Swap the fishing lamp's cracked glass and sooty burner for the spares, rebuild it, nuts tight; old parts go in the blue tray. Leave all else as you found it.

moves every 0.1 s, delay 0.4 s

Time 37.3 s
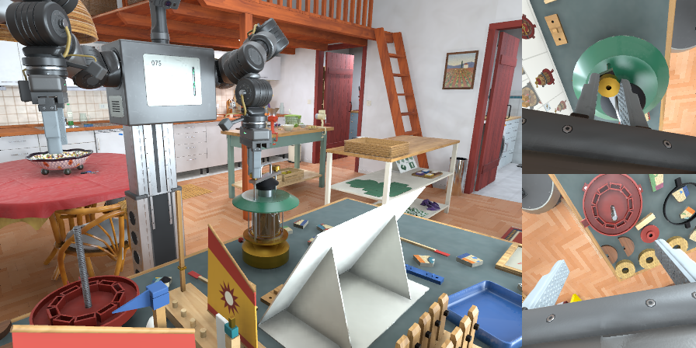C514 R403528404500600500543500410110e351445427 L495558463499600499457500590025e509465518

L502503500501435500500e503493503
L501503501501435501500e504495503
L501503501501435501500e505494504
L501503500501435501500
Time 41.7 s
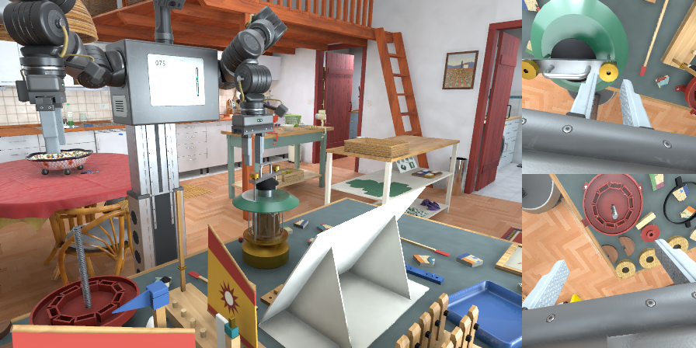C514 R402528404500600500543500410110e347446428 L495549463500600500423500437030e504455518

L503502498500563500500e507493506
L502502498500563500500e505493505
L500502497501564500500e505495505
L500502497501563500500e505494505
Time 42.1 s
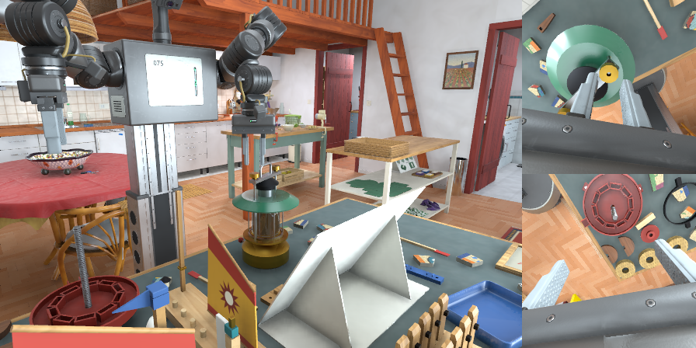C514 R402528404500600500543500410110e350446427 L496549463500600500401500515030e506456518

L499502497500564500500e506494505
L500502497500563500500e505491506
L499501497500563500500
L498503497501550500500
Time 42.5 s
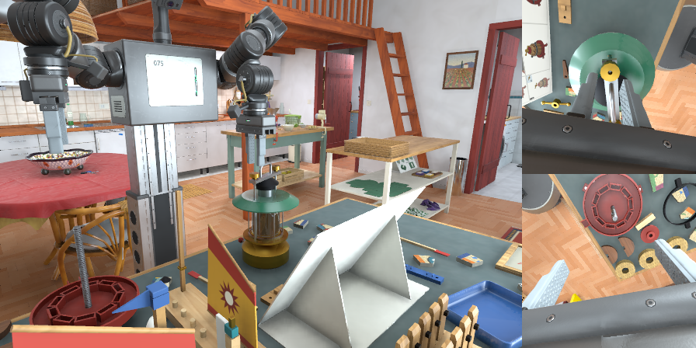C514 R403528404500600500543500410110e350445427 L496549464500600500445500584030e506455519

L497507497501529500500
L497513497
L497516496
L497518496
